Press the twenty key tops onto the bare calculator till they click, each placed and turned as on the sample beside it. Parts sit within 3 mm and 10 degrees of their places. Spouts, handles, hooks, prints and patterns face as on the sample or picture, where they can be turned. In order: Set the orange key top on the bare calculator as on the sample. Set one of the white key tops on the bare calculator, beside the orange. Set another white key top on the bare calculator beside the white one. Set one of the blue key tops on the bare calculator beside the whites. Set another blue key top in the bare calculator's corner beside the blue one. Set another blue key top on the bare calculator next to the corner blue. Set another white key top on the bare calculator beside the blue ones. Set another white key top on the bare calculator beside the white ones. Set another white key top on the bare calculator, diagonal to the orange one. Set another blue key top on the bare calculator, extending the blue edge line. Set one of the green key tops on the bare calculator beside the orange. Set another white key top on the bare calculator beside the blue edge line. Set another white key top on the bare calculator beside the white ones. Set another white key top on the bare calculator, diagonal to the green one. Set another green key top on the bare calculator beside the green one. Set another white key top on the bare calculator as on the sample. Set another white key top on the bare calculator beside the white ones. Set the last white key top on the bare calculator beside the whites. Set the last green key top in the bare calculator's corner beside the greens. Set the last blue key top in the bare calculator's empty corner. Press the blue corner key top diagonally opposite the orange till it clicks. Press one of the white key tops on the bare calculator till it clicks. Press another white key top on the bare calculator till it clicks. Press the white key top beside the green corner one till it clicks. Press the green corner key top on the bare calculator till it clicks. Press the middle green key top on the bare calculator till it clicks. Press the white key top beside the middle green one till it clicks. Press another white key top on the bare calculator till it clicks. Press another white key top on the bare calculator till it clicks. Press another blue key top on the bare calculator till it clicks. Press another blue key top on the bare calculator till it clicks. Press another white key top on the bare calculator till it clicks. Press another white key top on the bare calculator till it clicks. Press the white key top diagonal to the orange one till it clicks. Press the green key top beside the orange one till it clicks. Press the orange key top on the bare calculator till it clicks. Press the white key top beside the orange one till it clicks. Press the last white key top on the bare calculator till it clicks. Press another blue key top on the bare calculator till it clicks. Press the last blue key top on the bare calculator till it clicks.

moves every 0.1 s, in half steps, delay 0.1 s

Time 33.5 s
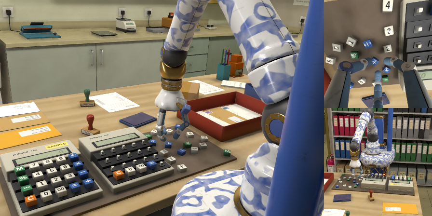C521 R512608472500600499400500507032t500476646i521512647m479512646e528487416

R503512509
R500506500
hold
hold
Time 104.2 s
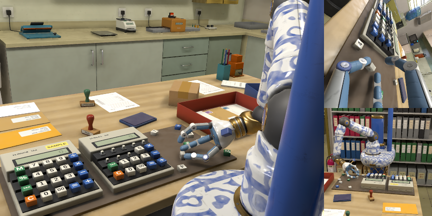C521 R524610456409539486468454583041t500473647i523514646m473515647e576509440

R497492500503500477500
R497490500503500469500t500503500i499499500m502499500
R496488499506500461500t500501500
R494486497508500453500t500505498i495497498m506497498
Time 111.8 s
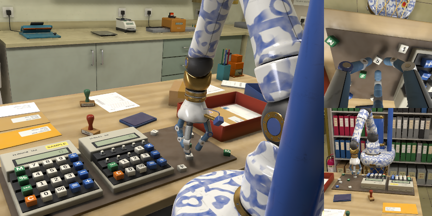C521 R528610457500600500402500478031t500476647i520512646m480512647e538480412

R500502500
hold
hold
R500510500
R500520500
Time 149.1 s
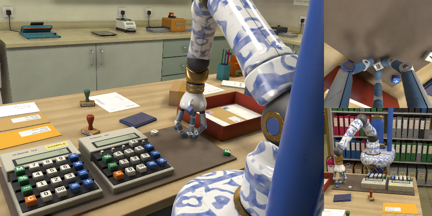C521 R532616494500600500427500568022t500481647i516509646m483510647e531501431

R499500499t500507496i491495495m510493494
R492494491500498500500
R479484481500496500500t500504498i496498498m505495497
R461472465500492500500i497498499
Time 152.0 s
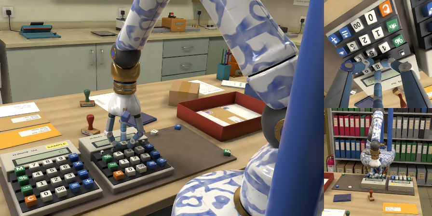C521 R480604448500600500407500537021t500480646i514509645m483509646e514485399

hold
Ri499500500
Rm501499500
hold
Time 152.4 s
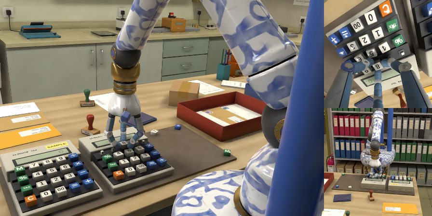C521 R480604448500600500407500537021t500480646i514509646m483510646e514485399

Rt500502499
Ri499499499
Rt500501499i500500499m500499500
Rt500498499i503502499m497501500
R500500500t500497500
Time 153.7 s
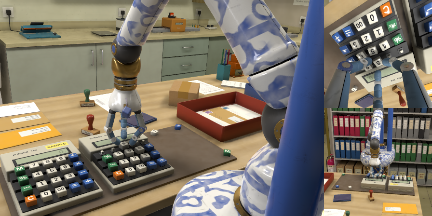C521 R481601449500600500407500536029t500476646i517511646m480511646e515484398

R530490571500480500500t500501500i503501501m499501501
R541496594500474500500
R546500608500472500500
R549500614501470501500
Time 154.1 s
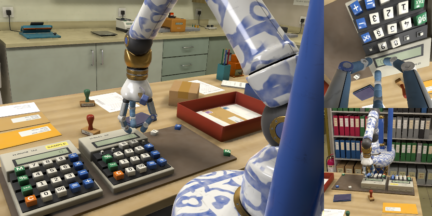C521 R489599466500600500402500520031t500477646i520512647m480512647e519486407

R547502610501470501500
R545506601503472500500
R534526581503478500500e507546551
R524548557503486500500
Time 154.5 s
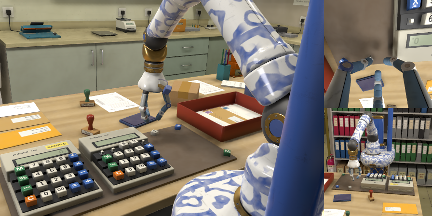C521 R499600489500600499400500499031t500477646i520512647m480512647e524495422

R515554533503492500500
R507544513
R500526500
R499510499500500500500
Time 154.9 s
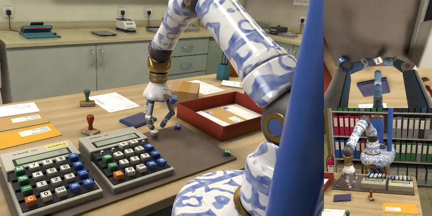C521 R502610495500600500400500493031t500477646i520512647m480512647e524504430

hold
hold
R499508499500498500500
R499518496500496500500
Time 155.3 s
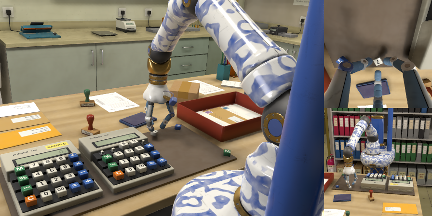C521 R502611495500600500400500493031t500477646i520512647m480512647e524504430

R499522499
R500518500t500502500i497499500m503499500
R500514500t500504500i496498500m505497500
R500508500t500504500i495497500
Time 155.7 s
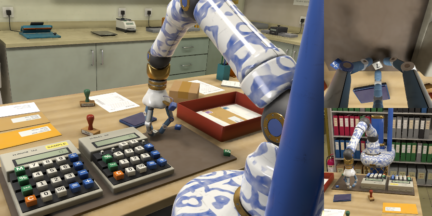C521 R502616495500600500400500491029t500478646i519511647m481511647e523506431

R500504500t500505500i496497500m504497500
Rt500501500i498499499m502499499
Rt500504498i495497497m506496497
Rt500507496i492496495m510494494
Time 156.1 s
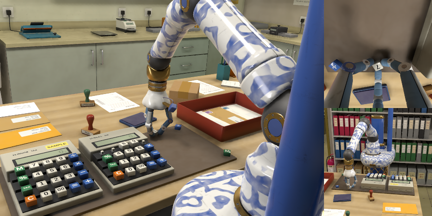C521 R502616495500600500400500491021t500480647i515508646m484510647e523507432

R500498497t500508496i491495495m510493494
R495482489500502500500t500506498i494497498m508494496
R486462474500506500500t500504498i497498498m505494497
R474444447500514500500
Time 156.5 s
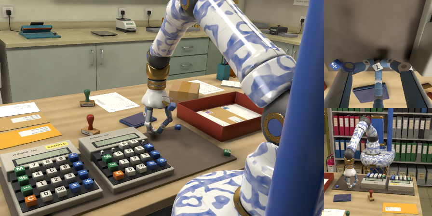C521 R501614493500600500400500493018t500481646i513507645m485510646e523505431

R462432426500520500500i496499498
R451438406500522500500t500506498
R444456393499526499500t500507497i495498498m507494496
R441476387497528500500i494497498m508493496
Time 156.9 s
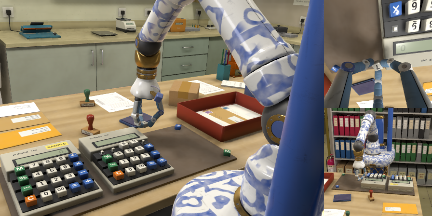C521 R491601476500600501400499508019t500481646i513507645m485509646e520492417

R443492389497528500500t500508497i494497497m509492495e473472429
R447498396497526500500
R450500407499524499500
R463500430499518499500
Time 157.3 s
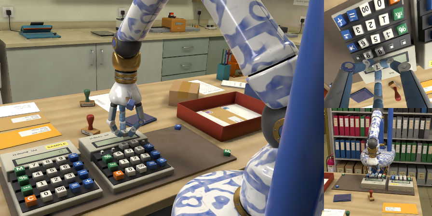C521 R480599455499600501403499526018t500481646i513507645m485509646e515485401

R477500453497512500500
R488506476t500506497i496498498m507493496
R495510491500502500500t500505498i498499500m505494497
hold
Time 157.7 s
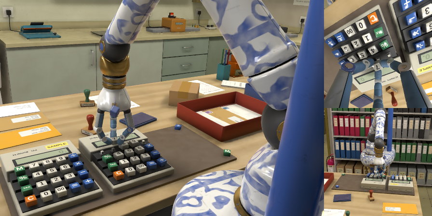C521 R474600443500600500407500536018t500481646i513507645m485509646e513484395

hold
R500500500i497498498
R500500500
R500500500
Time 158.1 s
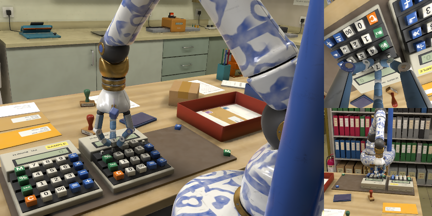C521 R474601443500600500407500536019t500481646i513507645m485509646e512484395

R500506497500502500500
R499512496499504499500
R499512499499504499500
R500510500t500504498i498499499m504495498
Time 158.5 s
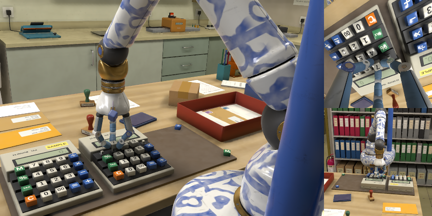C521 R473602443501600500407501538019t500481646i513507645m485509646e511485395

R500508500t500501500i499500500m501498500
R500506500t500499500i501500500m500500499
Rt500501500i500499500m501500500
Rt500501500i500499500
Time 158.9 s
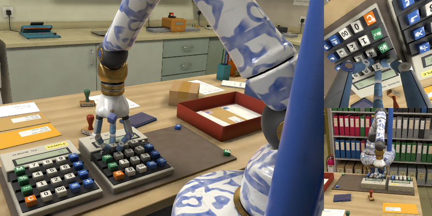C521 R473604443501600500408501538021t500480646i514508645m484510646e510486396

Ri499500500m501499500
hold
Rt500498499i501501499m499500499
Rt500496499i503502499m497501499
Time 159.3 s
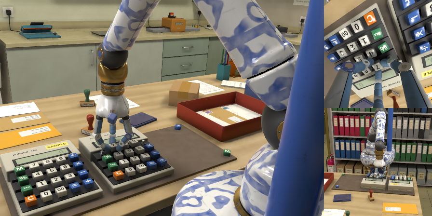C521 R473604443501600500408501538021t500480646i514508646m484510647e510486396

Rt500495500
R501498499i502501500
Rt500495501
hold
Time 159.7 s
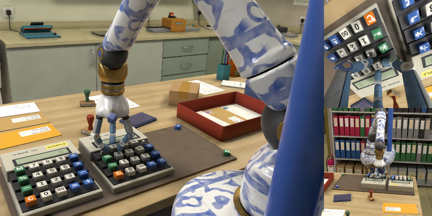C521 R473604443501600500408501538026t500478645i517509645m481511646e511486396

R500498500
R503486500t500496502
R508474503501502501500i502501500
R524476508501506501500t500502500i503501501
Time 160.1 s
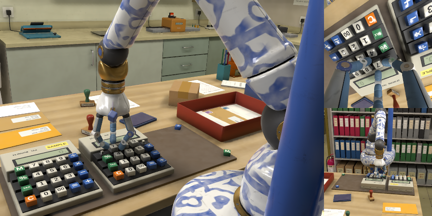C521 R474602443501600500408501538029t500474646i517509645m481512646e511485396

R545484512500512500500i503502502m499500501
R569490520500518500500t500502500
R590496527500522500500
R605500532499526499500i501501500
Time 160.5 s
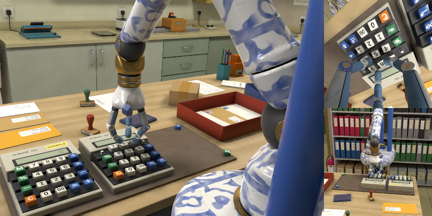C521 R486598446500600500412500548031t500476646i520511646m480512647e517481395

R617500535499530499500
R621500536500530500500
R621498536501530499500e535490513
R620500535500530497500
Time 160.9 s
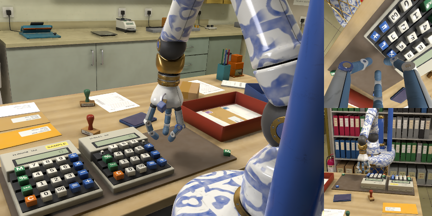C521 R512599453499600500425500566031t500476646i521512646m480512647e527477399

R620500535500530500500
R621500536500530500500
R618500533500530497500
R605504532500526497500
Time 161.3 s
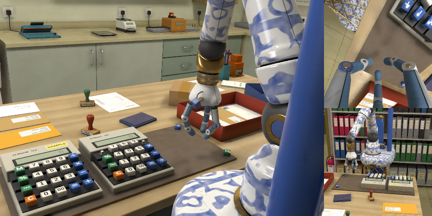C521 R539599460499600500443500582031t500476646i521512646m480512647e536476404

R589510526501522499500
R565532518501516499500
R542552512500510500500
R521552507500506500500
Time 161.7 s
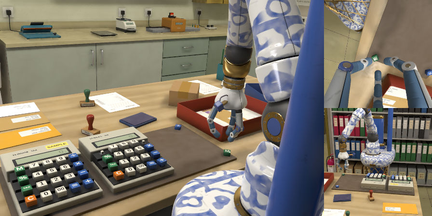C521 R556604465500600500455500589031t500476646i521512646m480512647e541479411

R507540502
R500522500
hold
hold
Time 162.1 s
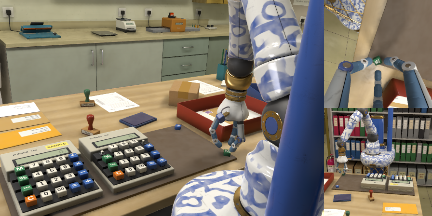C521 R558611465499600500457500590031t500476646i521512646m480512647e542484418

hold
R500508500500502500500
R500518500
R500520500
R500518500t500503500i498499500m503498500
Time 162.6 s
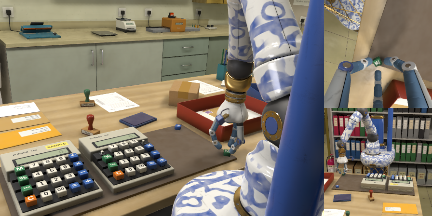C521 R558613465500600500458500591031t500476646i521512646m480512647e542485420

R500514500t500505500i496498500m505497500
R500508500t500505500
R500502500501500499500t500505500i496498500m504498500e490504501
Rt500499500i496498500m500500499
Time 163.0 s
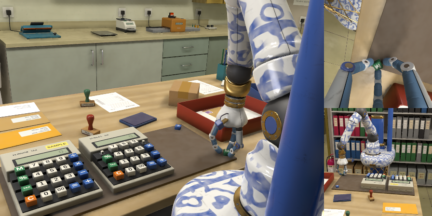C521 R558616465500600500458500591024t500480647i518511646m483510647e543486422

Rt500502499i498499499m504497498
Rt500506497i495497497m508494496
R497500500t500510496i492495495m511492494
R489496497500498500500
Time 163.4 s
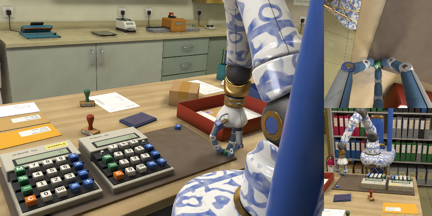C521 R558616466500600500458500591020t500481646i515509646m484510646e541487422

R476488492500494500500
R455478485500490500500t500507497i495498498m508493496
R434470477500484500500t500506498i497499499m506494497
R409464471500478500500
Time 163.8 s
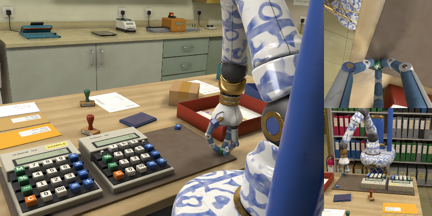C521 R552614464500600500454500589019t500482646i514508645m485510646e539485418

R392460465499474501500m506493497
R383460462499472501500t500506497i496498498m507493496
R381462462500470500500t500507497i495497498m508492496
R379466461500470500500t500508496m509492495
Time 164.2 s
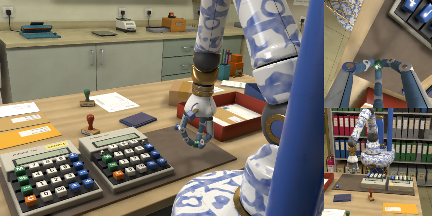C521 R529605457500600501438500578019t500482647i514508645m485510646e531479406

R379472461499472501500i494497497
R382482461499472501500m510491494e461506468
R381492462499470501500
R381498462499470501500t500507497i496498498m508492495
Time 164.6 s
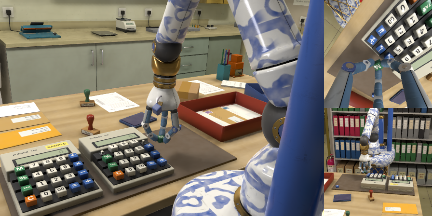C521 R503599449500600501422500563018t500482646i513508645m485510646e524478396

R383498462499472501500t500508497i495497498m509491495
R396500467499474501500i494497497
R411502471500478500500t500509496
R437502480501484501500
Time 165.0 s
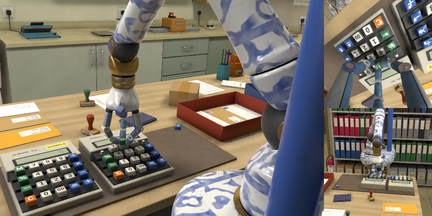C521 R477599442501600500410501544019t500482646i513508645m485510646e514482393

R459502486500490503500
R480506494
R493508498
Ri495497498m510490494
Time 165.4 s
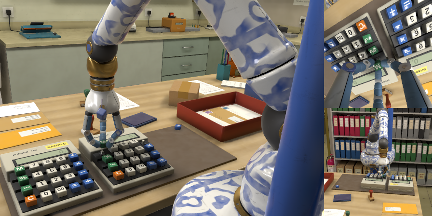C521 R467600439500600500407500537018t500482646i513508645m485510646e509485393

hold
hold
R499506499503504497500
R499512499504508496500
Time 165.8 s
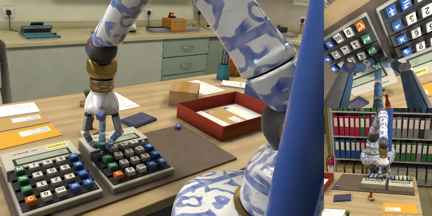C521 R467600439500600500407500537018t500482646i513508645m485509646e509485393

R499514499
R501514499500502497500t500507497i496498498m507492496
R501510499t500502499i499499499m502497499
R500506500500500500500t500499500i501500500m499500500
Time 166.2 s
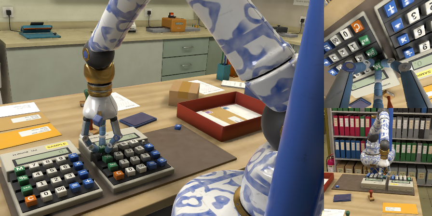C521 R467603438503600502408502540019t500482646i513508645m485509646e507487392

R500504500
hold
hold
Rt500497500i502502500m498502500
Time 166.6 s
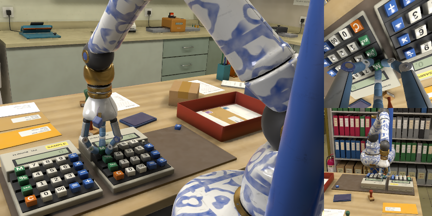C521 R467604438503600502408502540021t500480646i514509645m484510646e506488392

R501500499t500496500i503502500m496502500
Rt500495500m496502500
hold
R500498500t500495501m499500500
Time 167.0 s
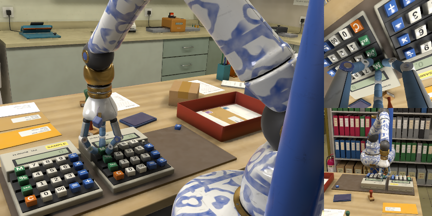C521 R467604438503600502408502540026t500479645i517510645m481512646e507487392

R500496500
R501492499t500496502m501500500
R503488500
R510482513t500500501i501500500m500501500
